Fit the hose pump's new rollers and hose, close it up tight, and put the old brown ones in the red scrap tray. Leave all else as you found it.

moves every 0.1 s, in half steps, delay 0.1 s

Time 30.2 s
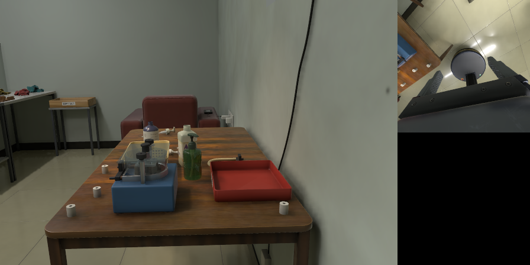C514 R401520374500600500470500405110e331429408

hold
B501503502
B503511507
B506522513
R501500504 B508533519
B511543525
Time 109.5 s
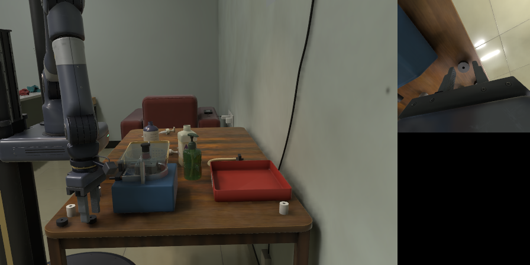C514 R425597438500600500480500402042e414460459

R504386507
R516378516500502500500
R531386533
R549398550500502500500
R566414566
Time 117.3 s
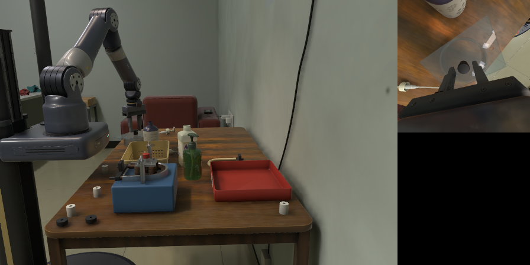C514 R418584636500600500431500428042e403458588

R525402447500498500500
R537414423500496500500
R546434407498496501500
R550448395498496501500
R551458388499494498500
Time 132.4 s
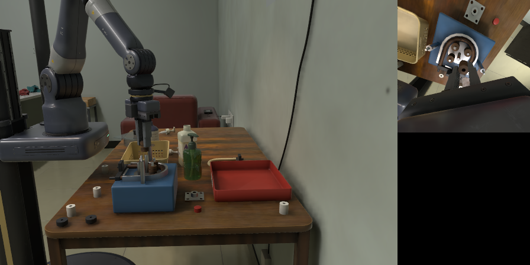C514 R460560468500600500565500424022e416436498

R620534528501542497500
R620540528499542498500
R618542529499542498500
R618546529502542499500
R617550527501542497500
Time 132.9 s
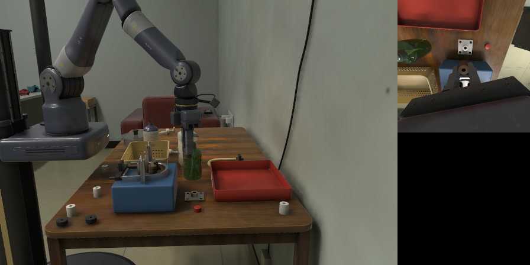C514 R495570476499600500528500404022e442454498

R614552526499540498500
R612552526499540498500
R609558525501540497500
R606564524501538497500
R590562520501532497500
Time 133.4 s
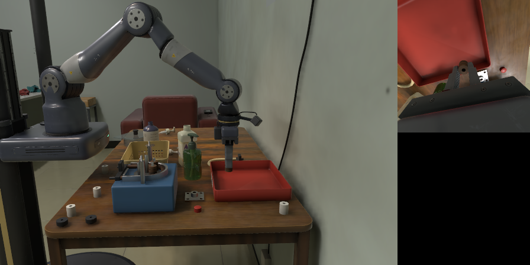C514 R523583483499600500494500400022e458474500

R568560514500524500500
R539550508499514498500
R515540503
R502522499
R499508498502500499500
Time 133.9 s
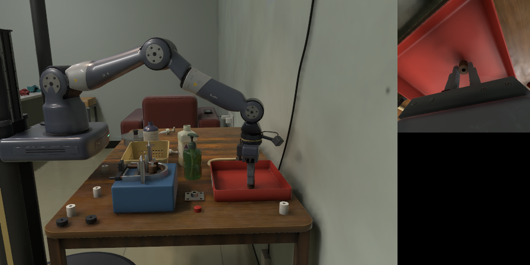C514 R539598487500600500475500403022e468496502

hold
hold
hold
R497506499500500500514
hold
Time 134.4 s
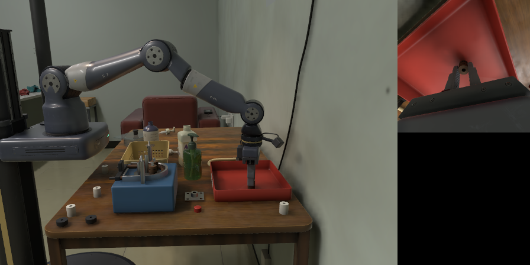C514 R539598487500600500475500403022e468497502

hold
hold
R497480499
R497454499
R487436498500502500500
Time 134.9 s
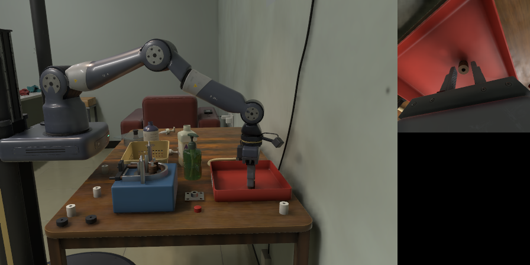C514 R539597487500600500475500403036e468496502

R466434497500506500500
R439436494500510500500
R411434489500514500500
R395438486500518500500
R389444488500520500500
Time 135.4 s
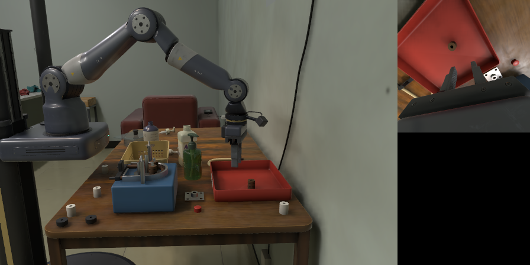C514 R524580485501600500467500406036e459474502

R385450488501520502500
R383454489501520502500
R384458486501520502500
R381462485501520502500
R379468486499520503500
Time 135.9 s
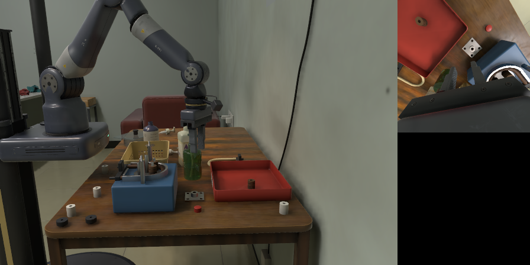C514 R493567481501600500449501414036e439450501

R379472486499522503500
R379482486500522500500
R379496486500520500500
R396516488501518502500
R426540492501512502500
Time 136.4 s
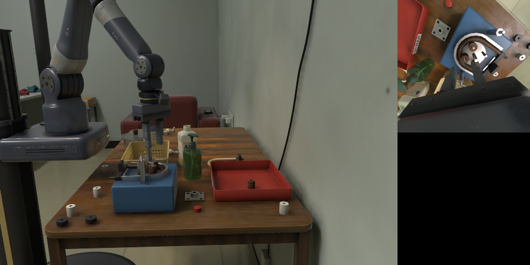C514 R458564477501600500432501426036e417436501

R458552494499508503500
R483552498
R496542500
R498532501
R500522500
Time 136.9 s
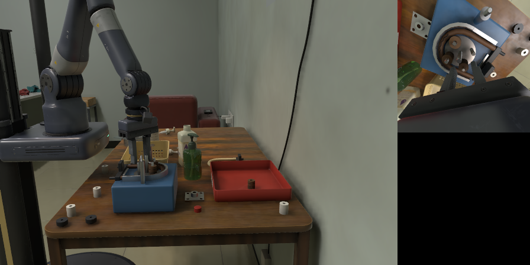C514 R453575477500600500430500429036e422440496

hold
R500502500
hold
hold
R500498500500500500464
hold
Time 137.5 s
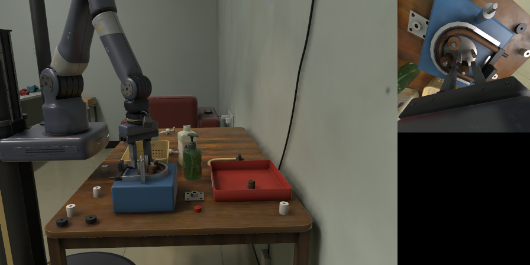C514 R453578477500600500430500429036e425442494

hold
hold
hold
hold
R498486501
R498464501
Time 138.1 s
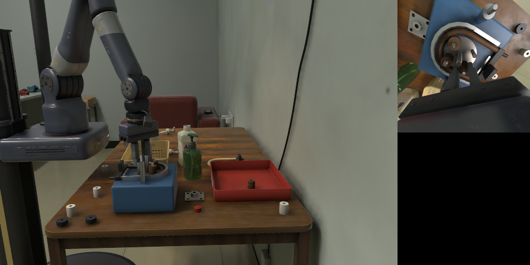C514 R453577477500600500430500429022e425442494

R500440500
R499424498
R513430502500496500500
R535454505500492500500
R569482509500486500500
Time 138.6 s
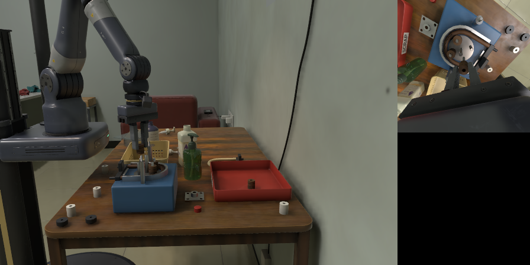C514 R454562477500600500431500428022e414434501

R602506513500480500500
R622524515502476499500
R626534515502474499500
R625540516501474497500
R625548516499474498500
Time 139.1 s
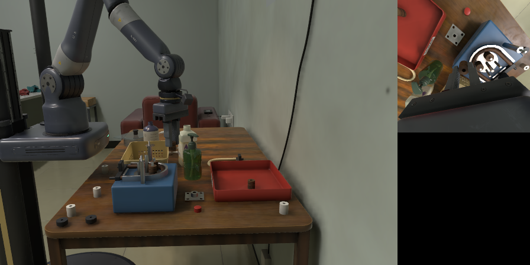C514 R480564480499600500445500416022e429442501

R619554515499474498500
R616560514499476498500
R609566513501478497500
R602576513501478497500
R582582510501482497500
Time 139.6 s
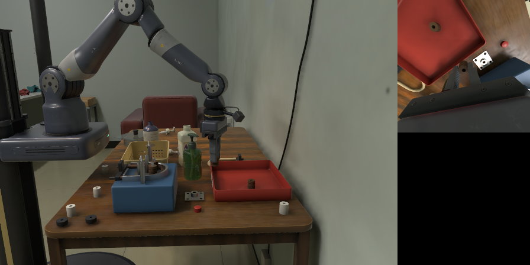C514 R515581485499600500468500405022e456470501

R552578507499488498500
R526562501
R509544499
R502524499
R497508499
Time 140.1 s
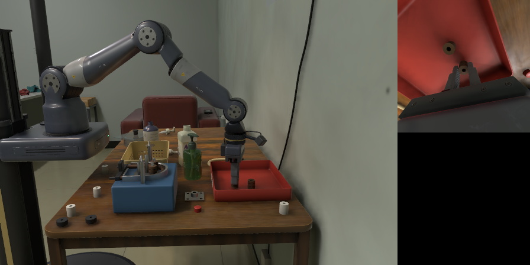C514 R526597486500600500475500403022e464484501

hold
hold
R497502499500500500514
hold
R497502499
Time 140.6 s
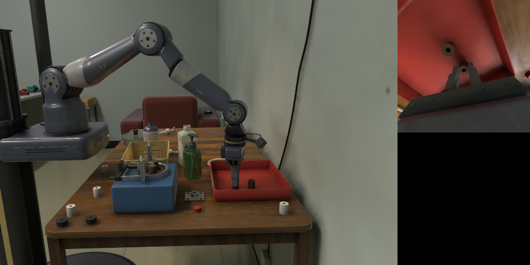C514 R526599486500600500475500403028e464485501

hold
R497484499
R497456499
R487440498500510500500
R467440496501530497500
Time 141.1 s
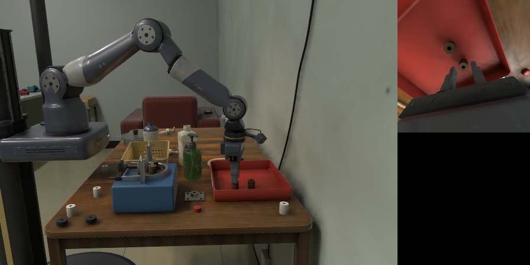C514 R526593486500600500474500403036e463482501

R442444492498556497500
R419446487497578495500
R406450485497590495500
R403454484495594496500
R401460485494594497500
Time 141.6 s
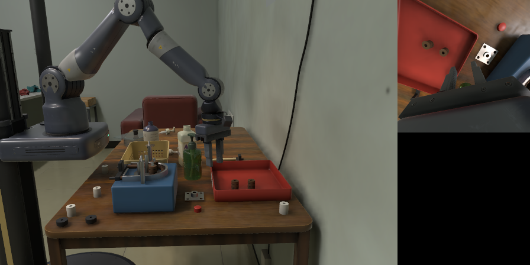C514 R507579483503600496422501438036e451461501

R402464487495592499500
R400466486493596500500
R401470485494596501500
R401476485494592501500
R401482485493592504500
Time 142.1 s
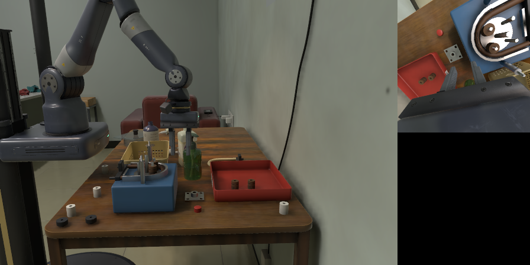C514 R480570479498599489402500521036e435446502

R415492489494580506500
R434506494496562505500
R459520496497538502500
R483530498498516501500
R495534499
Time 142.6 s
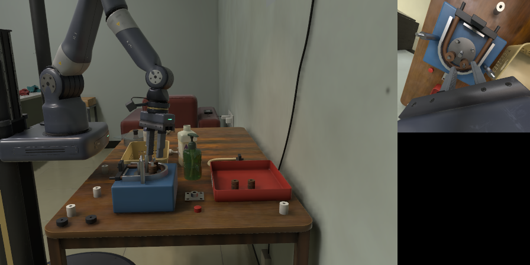C514 R463573477489599489429500570036e429442501

R502530499
R500522500
hold
hold
hold
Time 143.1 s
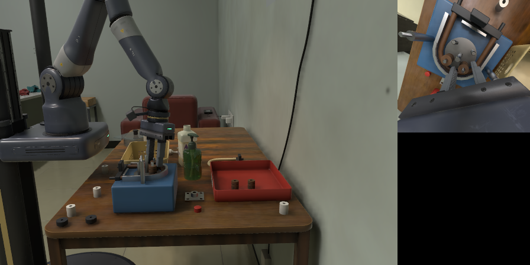C514 R463577477489599489428500570036e433445499

R500498500502500499464
hold
hold
hold
hold
hold
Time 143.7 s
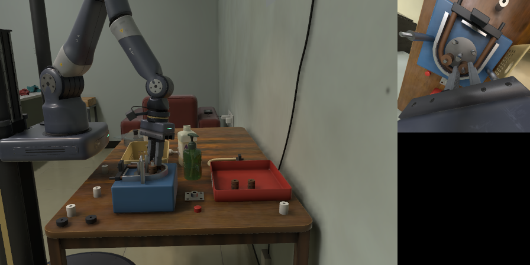C514 R463577477489599489428500570022e432445499

R497488499
R497466499
R498444501
R500426500
R512434500498496501500
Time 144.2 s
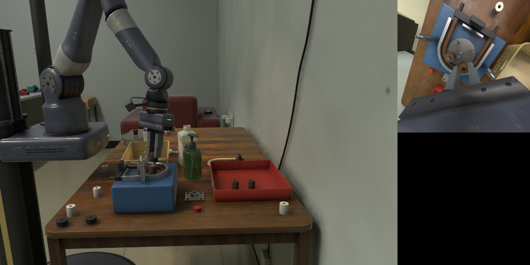C514 R463569477489599489428500570022e428441501

R532462500498490501500
R562492499500480500500
R590518499500470500500
R606534499500466500500
R611542501500464500500
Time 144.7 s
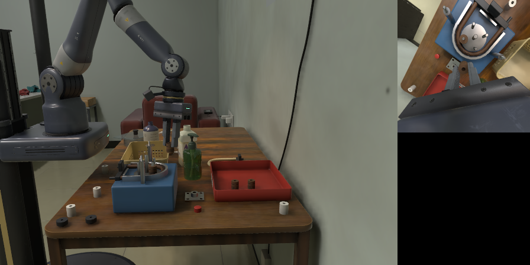C514 R479564477491599487417500556022e429442503

R611546501501464497500
R611550501501464497500
R610554499499464498500
R607558501499464498500
R604560500501464497500
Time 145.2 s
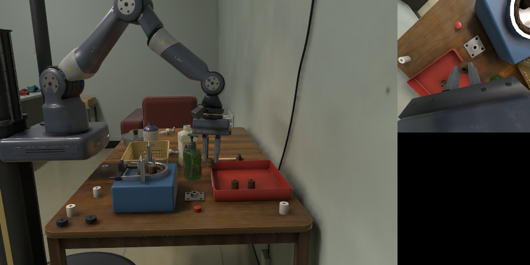C514 R509578477495599485403499526022e450460502

R604564500501466497500
R587564499499472498500
R563560501499478498500
R537548500501486497500
R513536499
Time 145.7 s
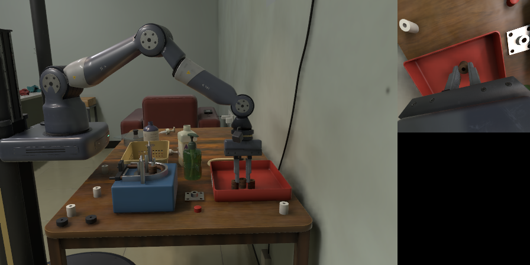C514 R532594477500599484400500500022e464485502

R502522499
hold
hold
R497502499500500500514
hold
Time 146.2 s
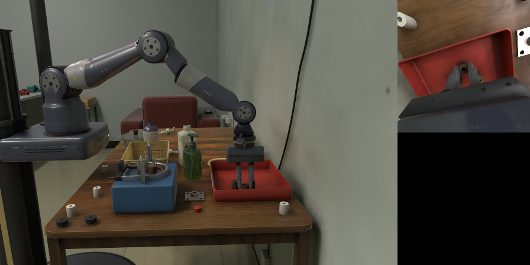C514 R533598477500599485400500499022e466490501

hold
hold
R498494501
R500470500
R496444500
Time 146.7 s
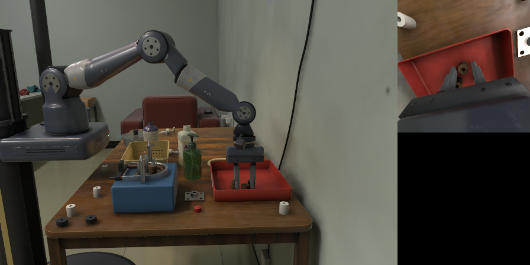C514 R532598477500599485400500499036e466490501

R472434495504492500500
R445438492510482501500
R414440487517472502500
R389442483521464504500
R373448480524460505500
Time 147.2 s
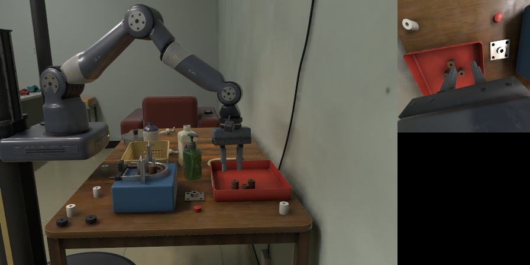C514 R519581475501600494401500483036e457472499

R370454482525458507500
R369458481524456509500
R365462481521456513500
R365470481521458516500
R366478480521458516500
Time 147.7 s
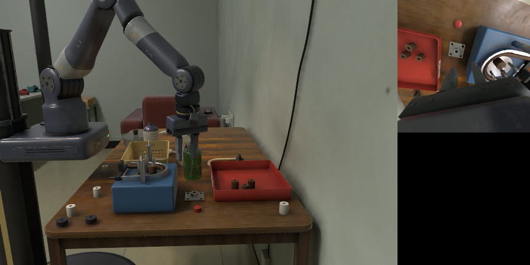C514 R484570470492599513416500446036e438453491

R392496484517466513500
R424514488511476512500
R459526493505486509500
R486532496
R497532499
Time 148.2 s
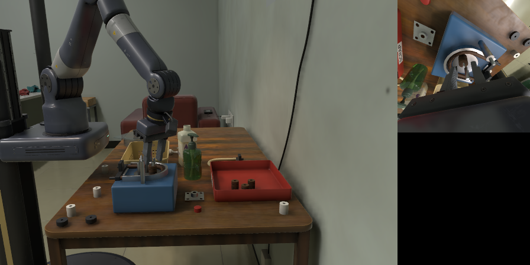C514 R463572467479596521430500428036e431450485

R500526500
hold
R498504501
hold
hold
R500498500500500500464
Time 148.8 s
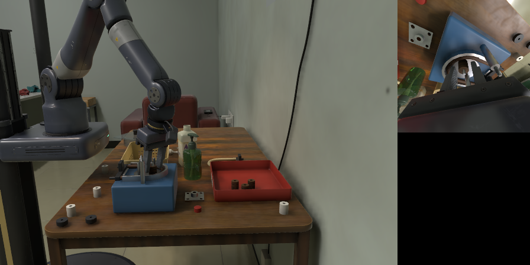C514 R463577466479596520430500428036e434453484

hold
hold
hold
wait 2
R498496501
R498478501
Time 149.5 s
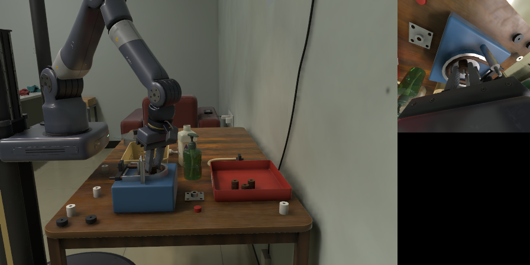C514 R463577466479596520430500428022e434453484

R498454501
R498434501
R503428501500498500500
R525442504500486500500
R554466510500470500500
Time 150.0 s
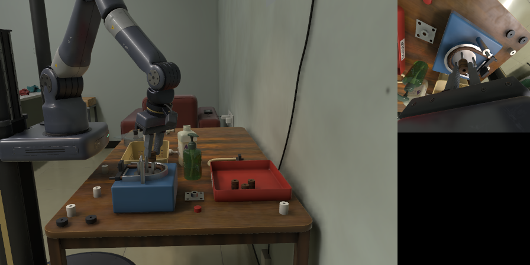C514 R463564467479596520431500428022e428447488

R587494519500452500500
R612512523500440500500
R621530523500434500500
R621544523502434499500
R619558522502436499500
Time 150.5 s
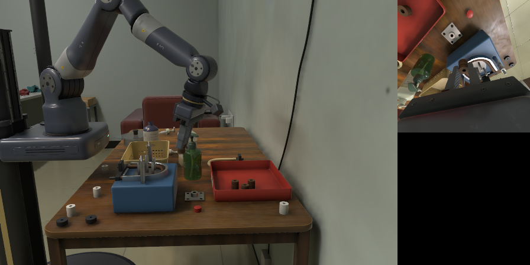C514 R487563471472596509469500405022e443456493

R610570520499442498500
R597588516499448498500
R577598513501456497500
R549596509501472497500
R525584504499486498500
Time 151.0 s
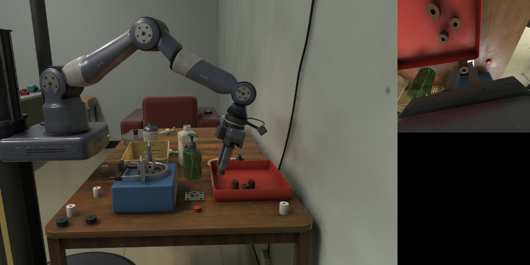C514 R515583476470595494521501402022e463484499

R509560499
R500536500
R497516499501500497500
hold
hold
